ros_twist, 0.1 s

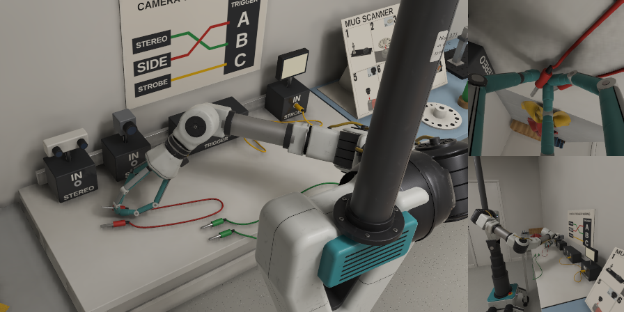R 573 142 23, 11 65 -76, -98 18 0, 8, tips 0 -15 199, 4 6 196, -5 6 197. Camera -354 414 995, 65 -41 -64, -48 -88 7

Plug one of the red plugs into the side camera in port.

twist: {linear: {x: 0.000, y: 0.000, z: 0.000}, angular: {x: 0.00, y: 0.00, z: 0.00}}
gripper: {position: 0.000}
thumb: {thumb_x: 0.000, thumb_y: 0.000, thumb_z: 0.000}
index: {index_x: 0.000, index_y: 0.000, index_z: 0.000}
middle: {middle_x: 0.000, middle_y: 0.000, middle_z: 0.000}
